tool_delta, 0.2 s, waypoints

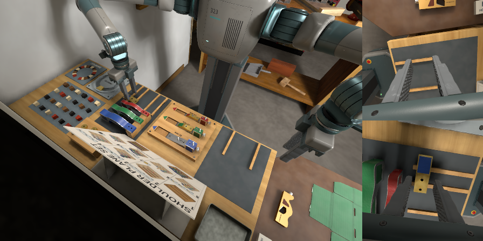R -236 596 586, 0 100 0, 52 0 85, 43. L 362 480 224, 0 100 0, -53 0 -85, 40. Base. Camera 649, 3 81 58, 100 -3 0

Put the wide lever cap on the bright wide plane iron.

R500499505500500500500 L500500500500500500500 B500500500
